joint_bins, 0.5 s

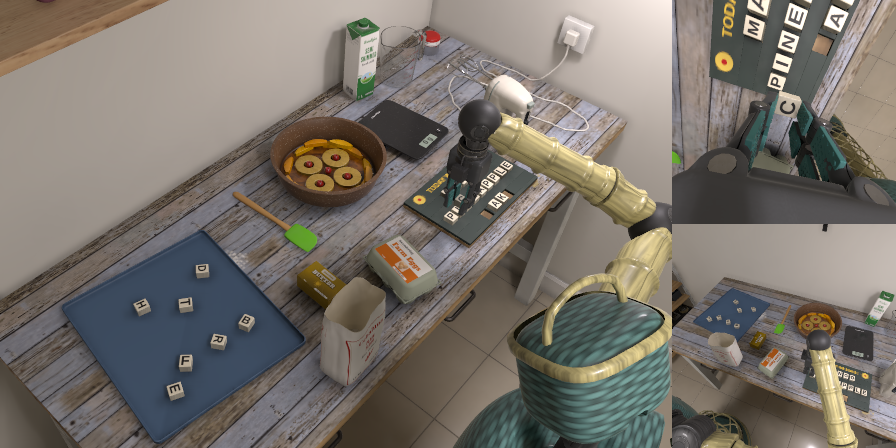R joints 120 99 87 121 -79 -115 122, 437 -597 119, 0 1 -100, -99 14 1, 27. Torso joints 479. Base. Camera 147 506 1217, 33 -59 -74, -85 -52 4

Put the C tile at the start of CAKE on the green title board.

95 154 153 118 114 133 91 0 126 128 128 128
